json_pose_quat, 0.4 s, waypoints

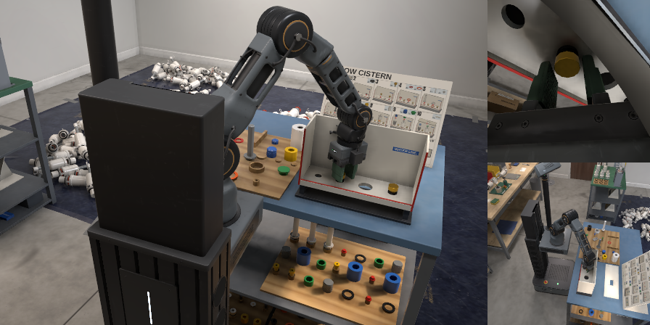R 378 -283 83, 0 1 -100, 74 -67 0, 34. Base. Camera -730 -365 701, 83 29 -48, 35 -94 3
{"arm": {"position": [0.378, -0.283, 0.083], "rotation": [0.003, -0.914, -0.405, -0.002], "gripper": 0.034}, "base": [0.000, 0.000, 0.000]}

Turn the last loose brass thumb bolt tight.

{"arm": {"position": [0.384, -0.286, 0.083], "rotation": [0.004, -0.727, -0.687, -0.001], "gripper": 0.024}, "base": [0.000, 0.000, 0.001]}
